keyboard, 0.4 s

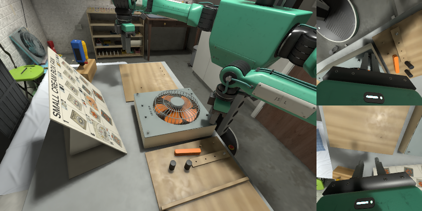R -140 288 742, 0 100 0, 57 0 -82, 35. L 254 413 398, 0 100 0, -38 0 -93, 8. Base. Camera 1302, 5 66 75, 100 -8 0

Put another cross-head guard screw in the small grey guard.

L> r2 z15
